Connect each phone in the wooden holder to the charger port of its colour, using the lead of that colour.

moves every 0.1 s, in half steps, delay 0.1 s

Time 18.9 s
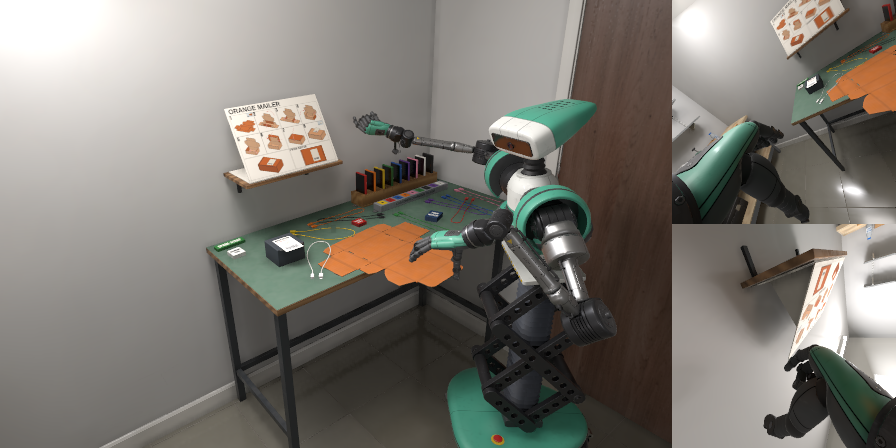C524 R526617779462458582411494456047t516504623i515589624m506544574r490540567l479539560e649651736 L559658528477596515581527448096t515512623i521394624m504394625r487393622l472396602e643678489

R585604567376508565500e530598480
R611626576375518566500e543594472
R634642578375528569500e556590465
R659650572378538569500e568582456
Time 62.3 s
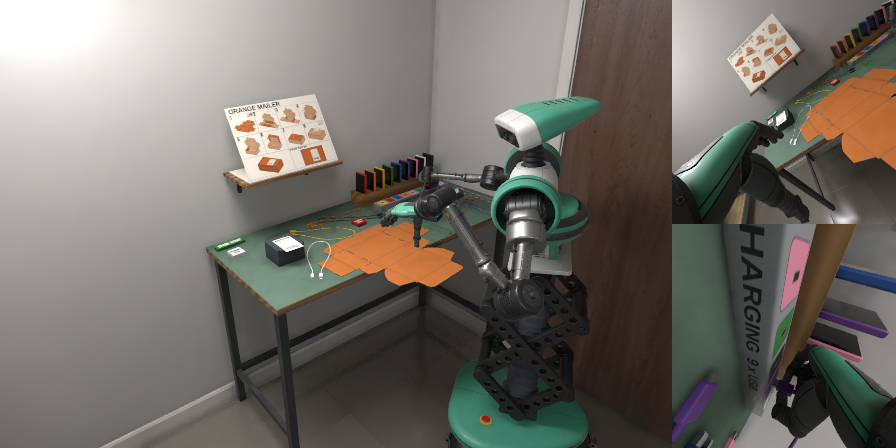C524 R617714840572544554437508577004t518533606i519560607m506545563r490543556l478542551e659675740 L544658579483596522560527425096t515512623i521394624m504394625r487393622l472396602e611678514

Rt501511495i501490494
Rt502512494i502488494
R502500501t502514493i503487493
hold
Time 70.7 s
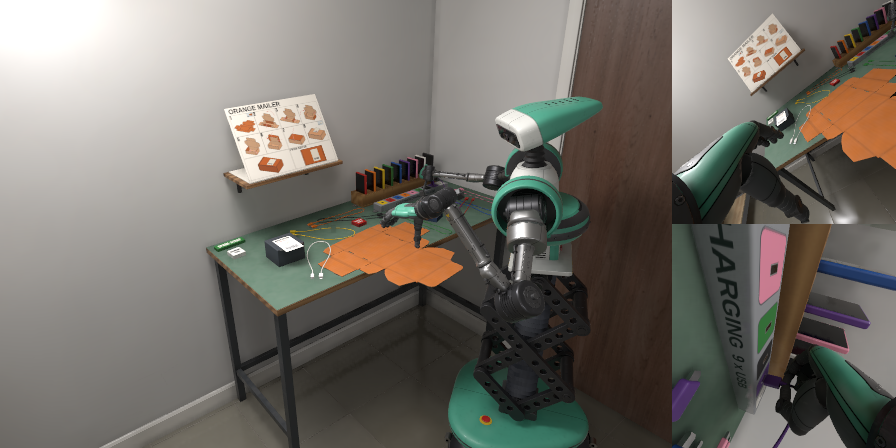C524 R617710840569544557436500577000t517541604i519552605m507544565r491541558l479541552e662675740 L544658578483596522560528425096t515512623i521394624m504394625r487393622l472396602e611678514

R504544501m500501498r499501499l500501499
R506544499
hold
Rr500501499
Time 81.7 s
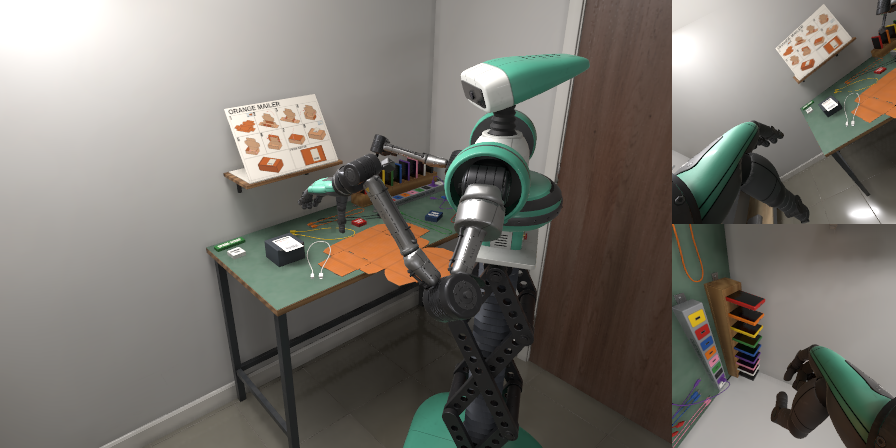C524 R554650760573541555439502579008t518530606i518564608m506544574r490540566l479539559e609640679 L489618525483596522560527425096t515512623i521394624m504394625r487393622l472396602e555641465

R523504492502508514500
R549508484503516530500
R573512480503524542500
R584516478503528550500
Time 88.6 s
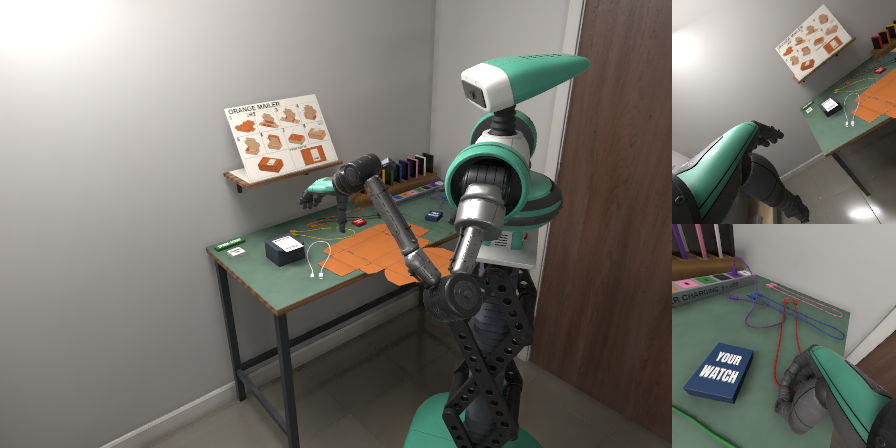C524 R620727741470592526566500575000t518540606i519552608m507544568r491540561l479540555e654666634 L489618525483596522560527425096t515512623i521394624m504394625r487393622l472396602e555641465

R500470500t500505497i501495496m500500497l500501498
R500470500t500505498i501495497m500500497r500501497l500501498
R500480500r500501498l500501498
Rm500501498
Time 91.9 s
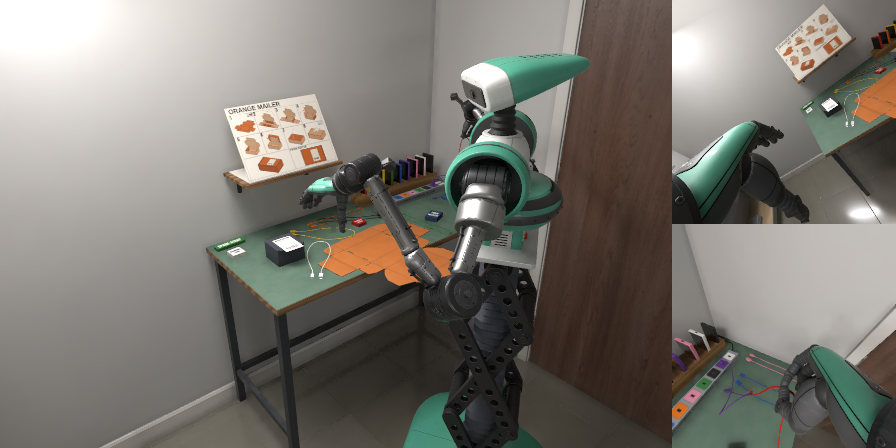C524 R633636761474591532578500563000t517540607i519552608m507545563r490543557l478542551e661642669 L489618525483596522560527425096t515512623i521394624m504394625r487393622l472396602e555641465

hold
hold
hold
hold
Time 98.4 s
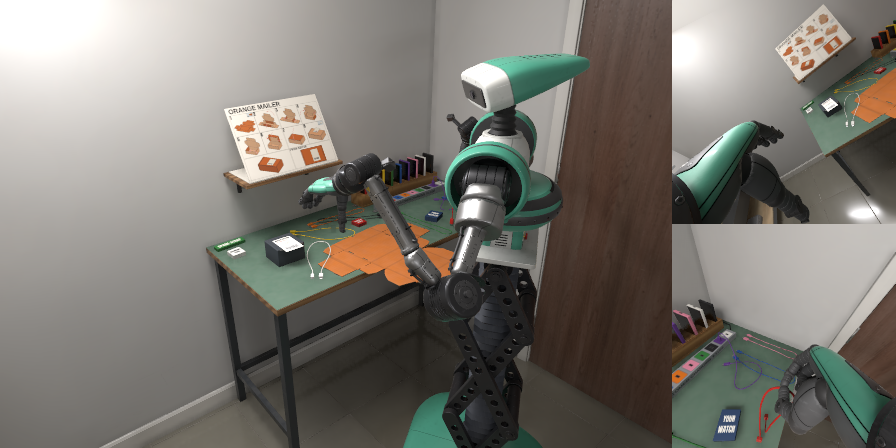C524 R627655739475592531578500562000t517540607i519552608m507545563r490543557l478542551e665654650 L489618525483596522560527425096t515512623i521394624m504394625r487393622l472396602e555641465

R534546525
R535546526e512502481
R535546526
R535546526
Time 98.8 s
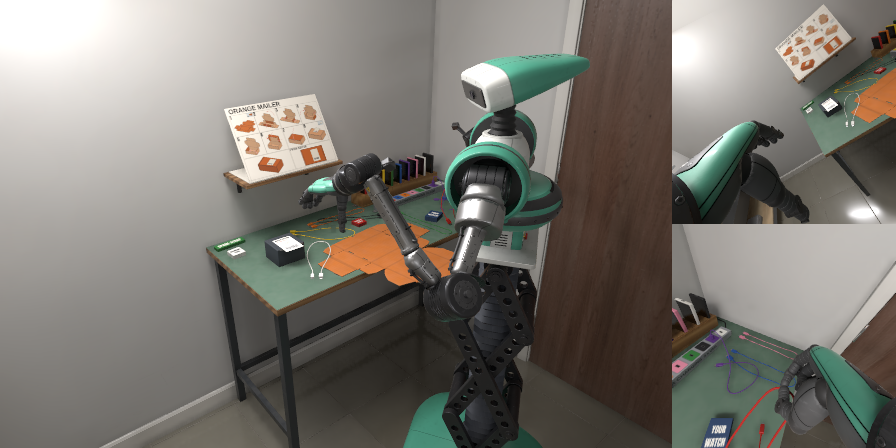C524 R634665745475592531578500562000t517540607i519552608m507545563r490543557l478542551e667655646 L489618525483596522560527425096t515512623i521394624m504394625r487393622l472396602e555641465

R535546526
R535546526t501506497i501494496
R535546526t501507496i502493496
R535546526t501508496i502492495e506498495
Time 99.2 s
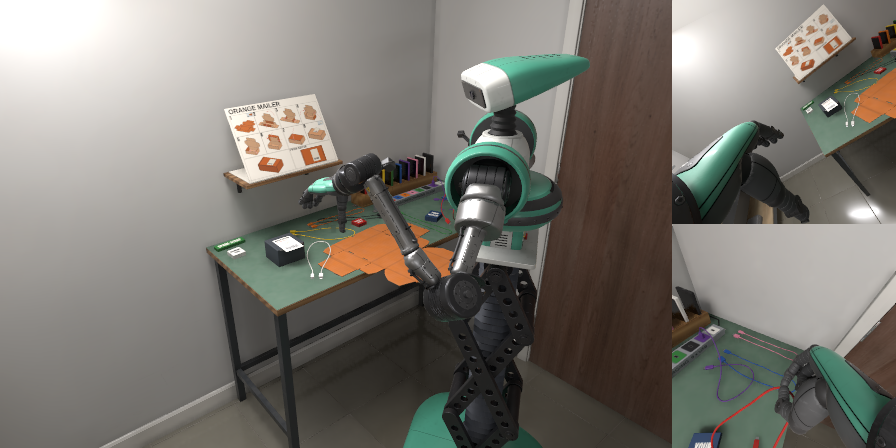C524 R642675751475592531578500562000t518540607i519552608m507545563r490543557l478542551e667656644 L489618525483596522560527425096t515512623i521394624m504394625r487393622l472396602e555641465

R535546526t501509495r499501499
R535546526i499491494m500500499
R534546525t499510494
R534544525
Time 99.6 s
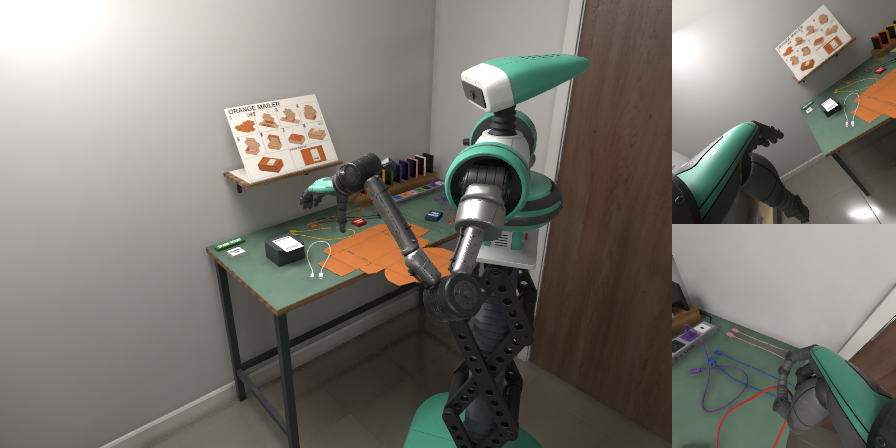C524 R649685756475592531578500562000t519540607i522552608m507545563r490543556l478542551e667655645 L489617525483596522560527425096t515512623i521394624m504394625r487393622l472396602e555641465

R535544526t500510494
R534546528i500490493
R534546528
R533544530e498490519
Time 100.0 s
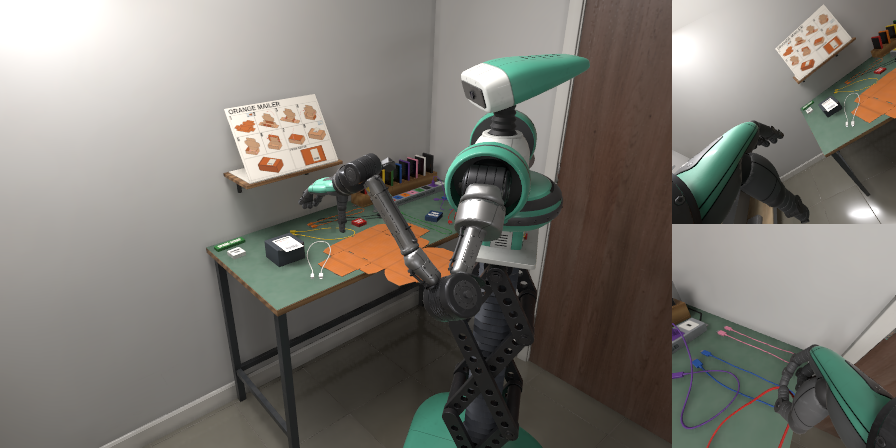C524 R657695762475592531578500562000t518540607i521552609m507545562r490543556l478542551e666655647 L489617525483596522560527425096t515512623i521394624m504394625r487393622l472396602e555641465

R533544530
R536544529501500498500
R536544529
R533544530
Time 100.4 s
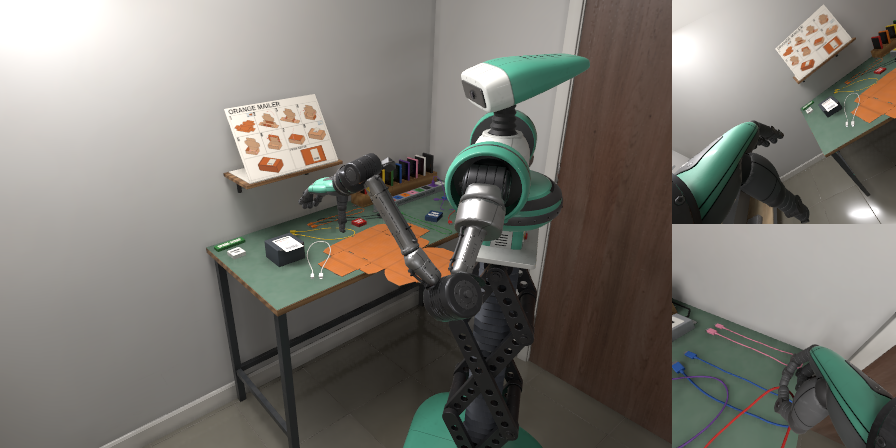C524 R664705769475592531578500563000t518540607i521552609m507545562r490543556l478542551e665653653 L489618525483596522560527425096t515512623i521394624m504394625r487393622l472396602e555641465

R533544530
R533544530
R533544530
R533544530
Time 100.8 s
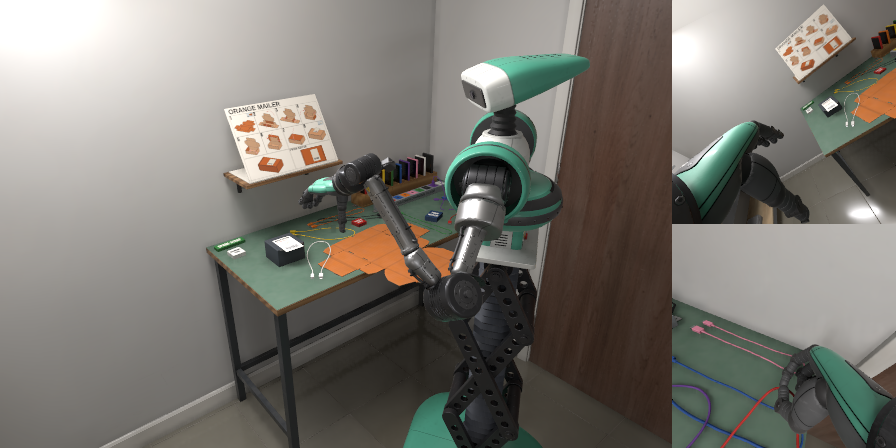C524 R671714775475592531578500563000t518540607i521552609m507545562r490543556l478542551e660650661 L489618525483596522560527425096t515512623i521394624m504394625r487393622l472396602e555641465

R530540527500500500500
R525534524
R518522516
R511512508
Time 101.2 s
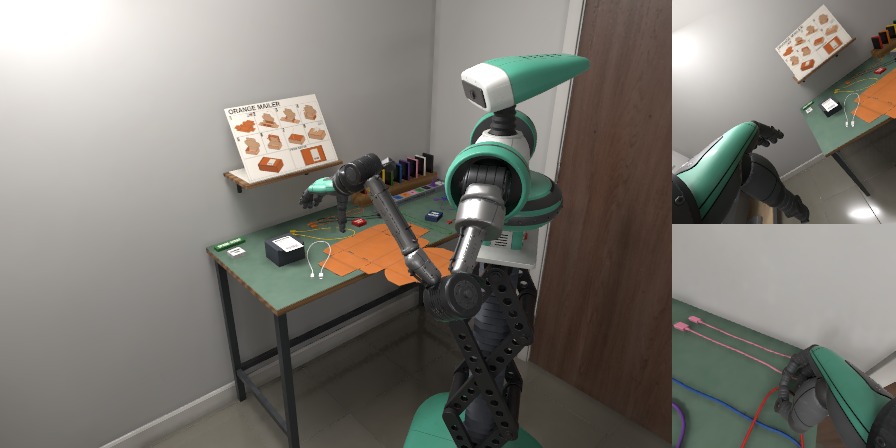C524 R677721780475591531578500563000t518540607i521552609m507545562r490543556l478542551e652643673 L489617525483596522560527425096t515512623i521394624m504394625r487393622l472396602e555641465

R506506502t500509495i500492494
Rt500506496i500494496l500500499
Rt500505497i499495497
Rm500500501
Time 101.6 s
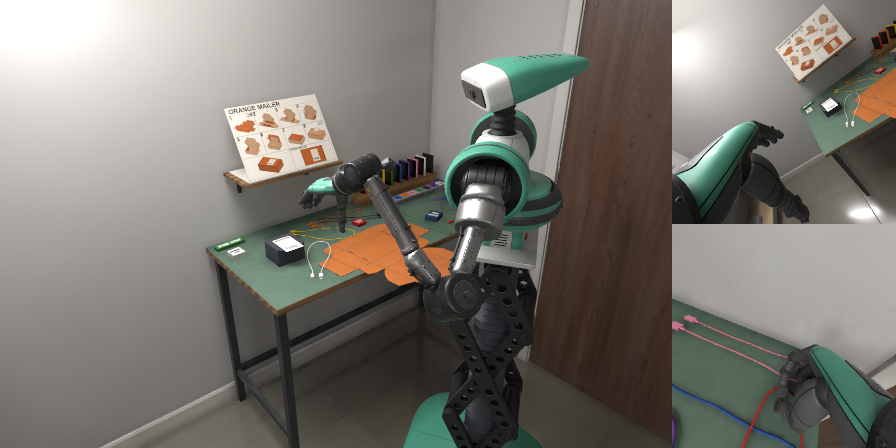C524 R677722780475592532578500563000t518540607i520552609m507545562r490543556l478542551e650641676 L489618525483596522560527425096t515512623i521394624m504394625r487393622l472396602e555641465

Rr500499500l501500501
Rr500499501
hold
hold
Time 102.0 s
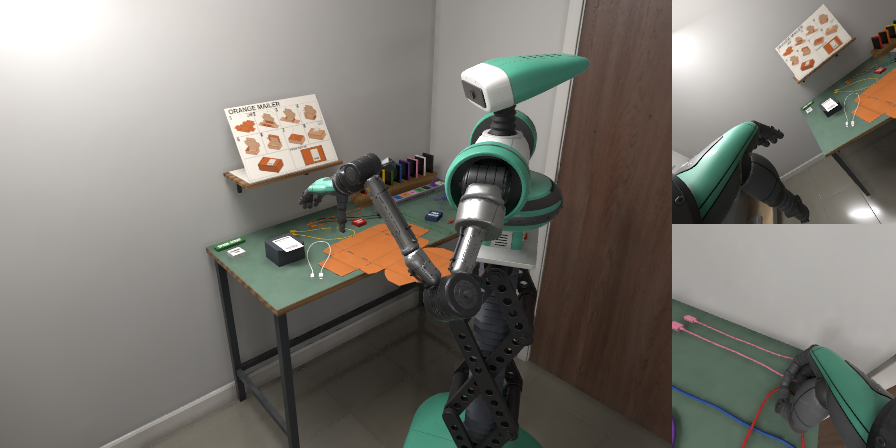C524 R677722780475592531578500563000t517540607i519552609m507545563r490543557l478542551e650641676 L489618525483596522560527425096t515512623i521394624m504394625r487393622l472396602e555641465

hold
hold
hold
hold
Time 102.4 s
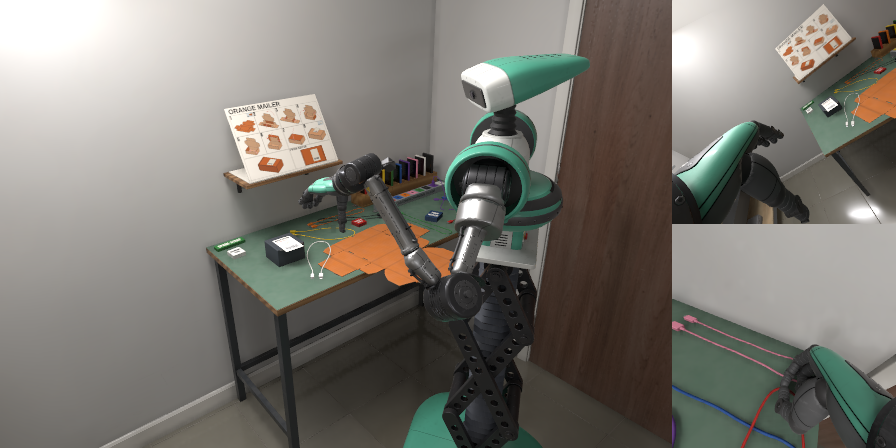C524 R677722780475592531578500562000t517540607i519552609m507545563r490543557l478542552e650641676 L489617525483596522560527425096t515512623i521394624m504394625r487393622l472396602e555641465

hold
hold
hold
hold
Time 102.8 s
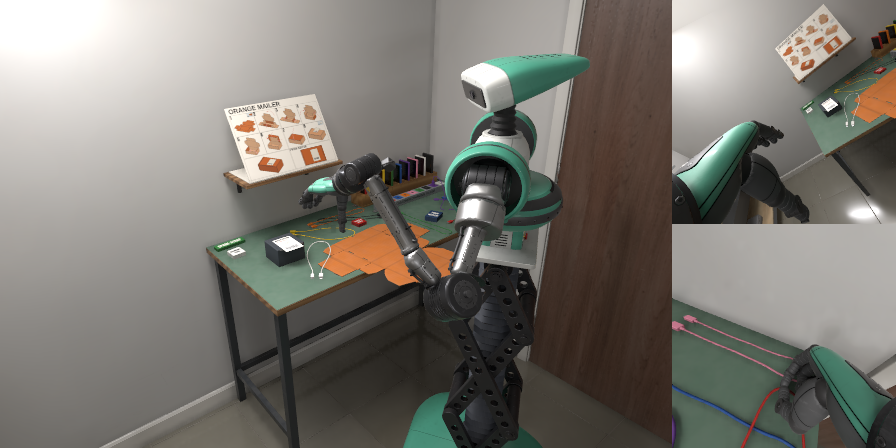C524 R677722780475592531578500562000t517540607i519552609m507545563r490543557l478542552e650641676 L489618525483596522560527425096t515512623i521394624m504394625r487393622l472396602e555641465

R500500503
hold
hold
hold
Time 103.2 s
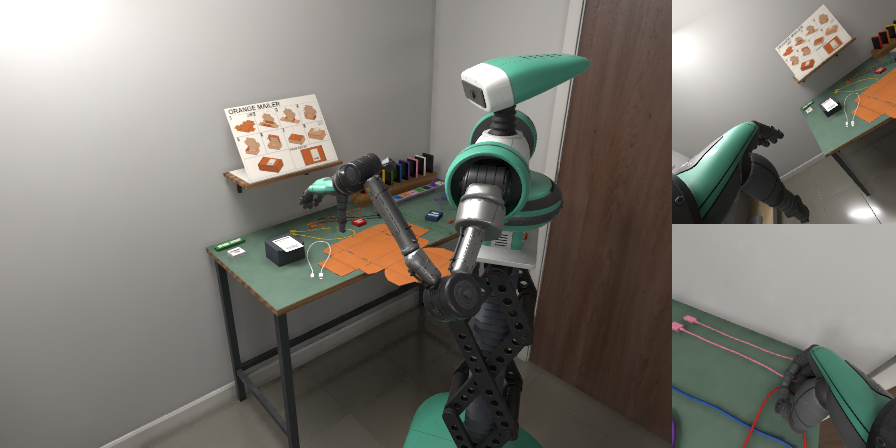C524 R677722780475592532578500562000t517540607i519552609m507545563r490543557l478542552e648639678 L489618525483596522560527425096t515512623i521394624m504394625r487393622l472396602e555641465

R500500500
hold
hold
Rt501505497
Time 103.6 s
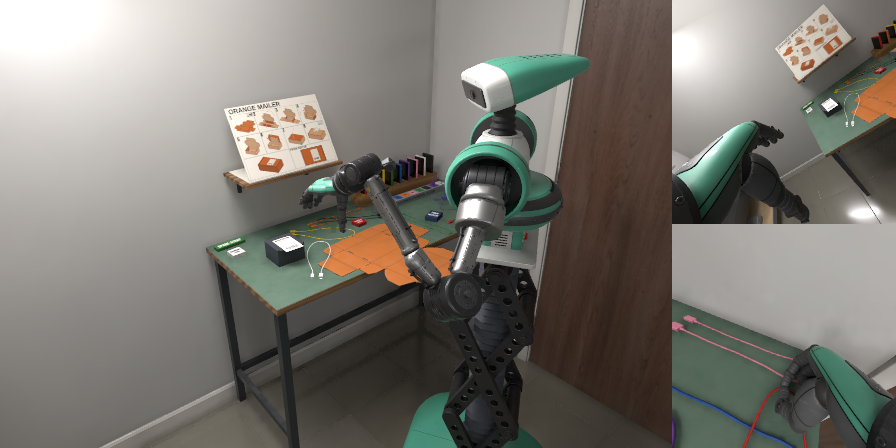C524 R677722781475592532578500562000t517540607i519552609m507545563r490543557l478542552e648638679 L489618525483596522560527425096t515512623i521394624m504394625r487393622l472396602e555641465

Rt500499499i500502498m500499503r500500502l500500501
Rt499489501i498514500m499499507r501497504l501498503
Rt499481500i497521499m499499509r500499505l500499505
Rt499484500i497519500m500500508r500499503l500499503
Rt500488500m500500505r500500502
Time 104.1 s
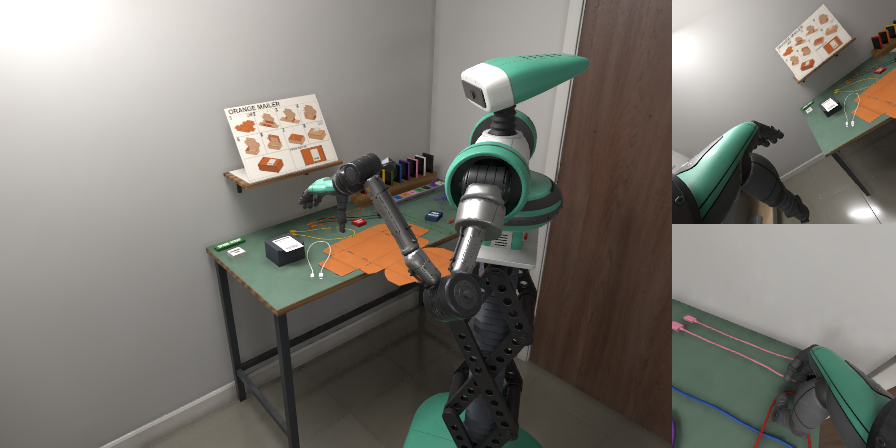C524 R677722780475592532578500562018t516524607i517570608m506543572r490541562l478540556e648638679 L489618525483596522560527425096t515512623i521394624m504394625r487393622l472396602e555641465

Rt500495500r500500502l500500502
Rr500500502
Rr500500502
Rr500500502l500500501
Rr500500502
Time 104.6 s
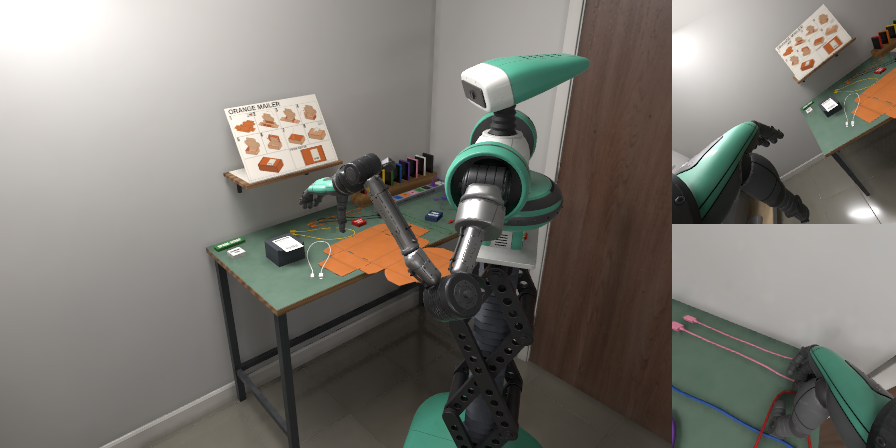C524 R677722780475592532578500562024t516519607i516574608m506543574r490541565l478540558e648638679 L489618525483596522560527425096t515512623i521394624m504394625r487393622l472396602e555641465

hold
R502494501r500499501l501499501
R502476501
R500456500t500502500i500498500l501499501
R490440497500498500500t501504500i501495500e561520448
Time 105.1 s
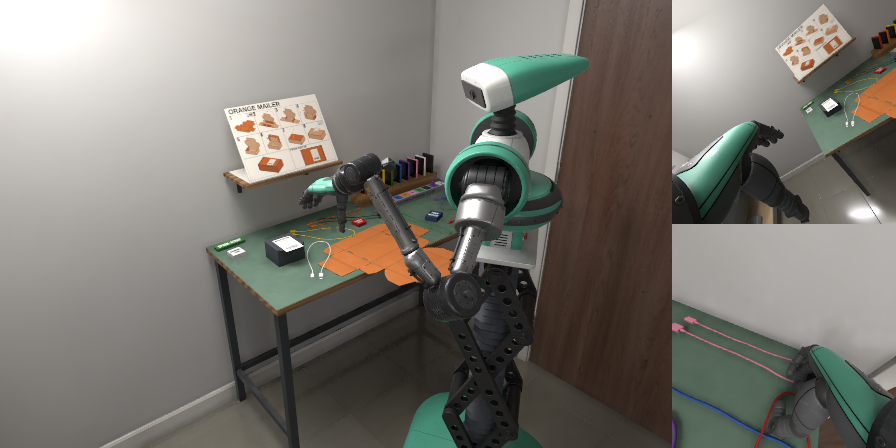C524 R677719781475592531578500562024t516519607i516574608m506543574r490540566l479539559e654643672 L489618525483596522560527425096t515512623i521394624m504394625r487393622l472396602e555641465

R473428500499496502500
R442428501498492503500i501495500
R411430505498486503500t500503500i500497500
R392432507496482505500
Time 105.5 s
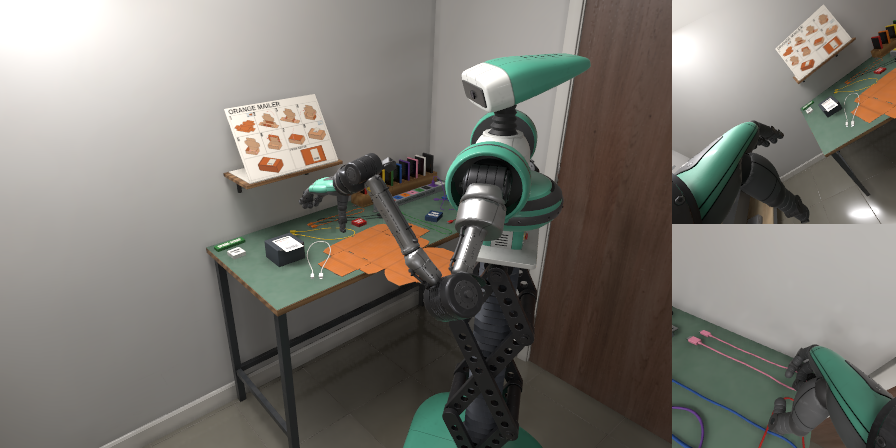C524 R669705780473592529576501565017t517523607i517568608m506543574r490540566l479539559e662644666 L490617525483596522560527425096t515512623i521394624m504394625r487393622l472396602e555641465

R385434506496482505500t500503499
R385434506496482505500t500500499i500498499
R386432505496482505500i500499500e490488520
R388430503499482504500t500501500i500498500e492484521
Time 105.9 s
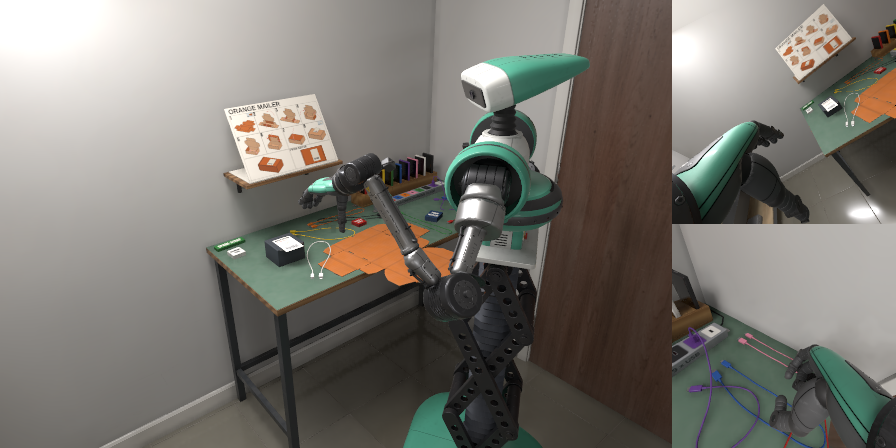C524 R645692781467592523567505574014t517526606i517567607m506543574r490540566l479539559e660644668 L489618525483596522560527425096t515512623i521394624m504394625r487393622l472396602e555641465

R387430500499484504500t501505499i501495499m500500497r500501498l500500498
R388430499500484503500t500500501i500500499m500501500r500501500l500500501
R390430497502484504500t500500501i500502500m500500501l500500501
R390428497504484505500m500500502r500500501
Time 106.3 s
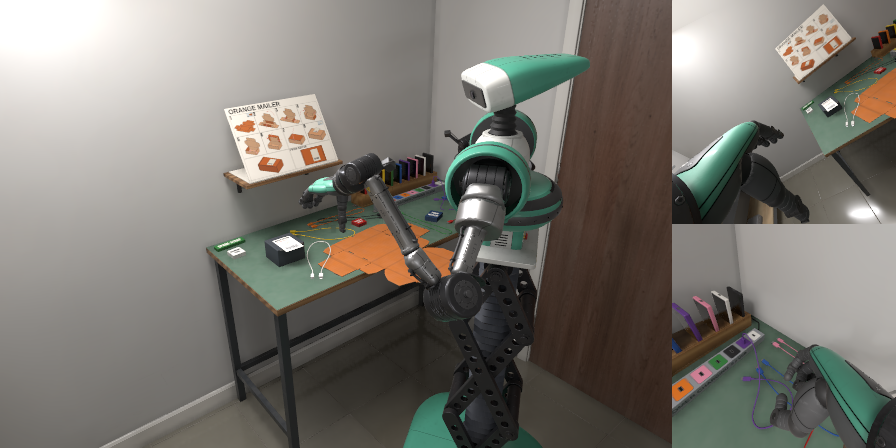C524 R621677781463591520558506581011t517528606i518565607m506544573r490541565l479539559e657641673 L489617525483596522560527425096t515512623i521394624m504394625r487393622l472396602e555641465

R391428495504484505500e476474532
R394424491505486504500
R397422487508488503500
R398422486508488503500
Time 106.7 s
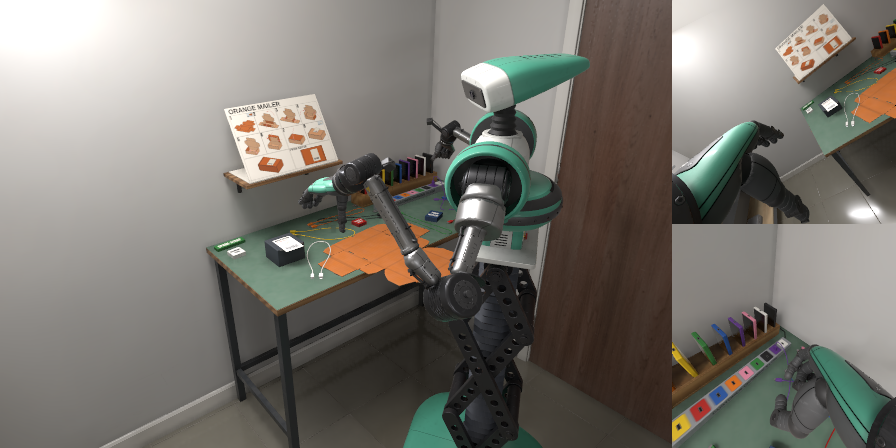C524 R598662779459589519549505587013t517527607i518567607m506543575r490541566l479539560e651635679 L489617525483596522560527425096t515512623i521394624m504394625r487393622l472396602e555641465

R401424485508488503500
R418438489506490505500e478466526
R442456491505492504500
R471476496503496502500
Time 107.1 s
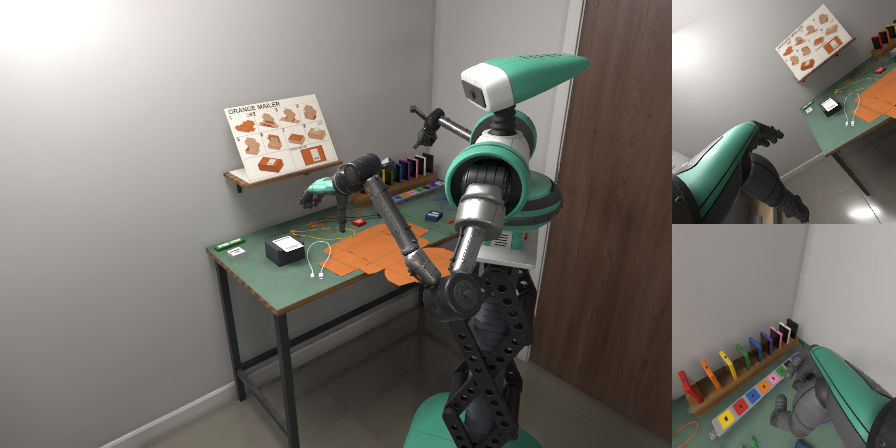C524 R579648777456587520542501591013t517527607i518567607m506543575r490541566l479539560e646629684 L489618525483596522560527425096t515512623i521394624m504394625r487393622l472396602e555641465

R491490498
hold
R500500500
hold
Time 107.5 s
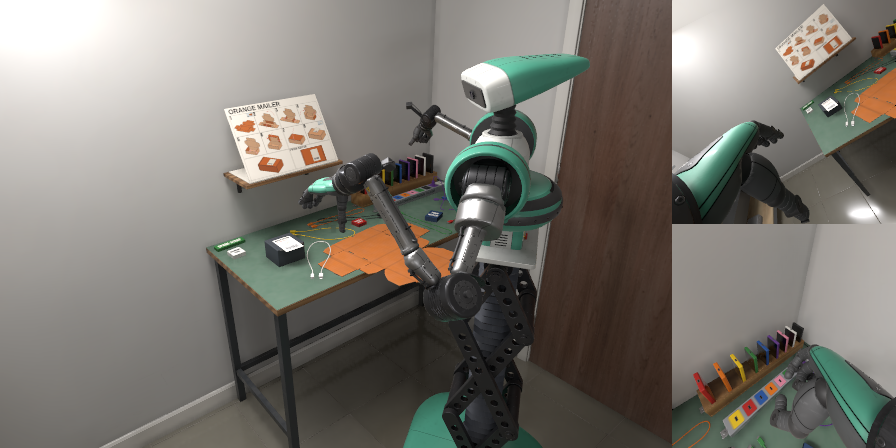C524 R577645776455587520541500591013t517527607i518567607m506543575r490541566l479539560e646628685 L489617525483596522560527425096t515512623i521394624m504394625r487393622l472396602e555641465

B498498501
B494495502
B489492503
B485488505
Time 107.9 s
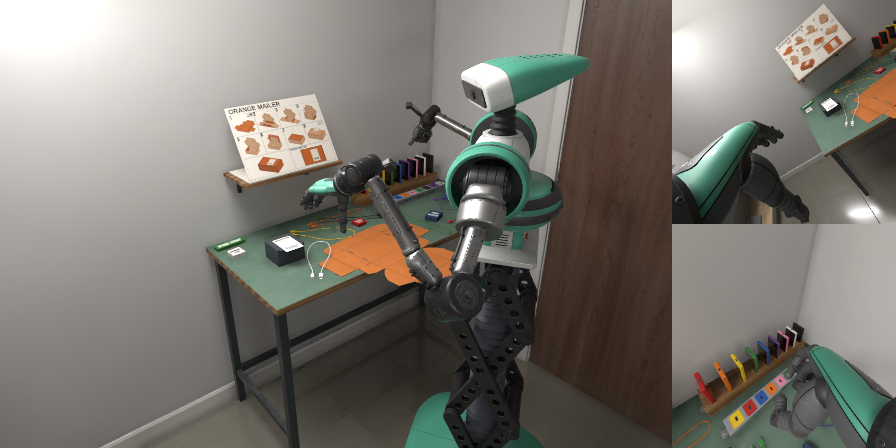C524 R578645777455587520541500591013t517527607i518567607m506543575r490541566l479539560e648628686 L491618525483596522561527425096t515512623i521394624m504394625r487393622l472396602e558641465

B481484507
B476481508
B472478509
B470476510
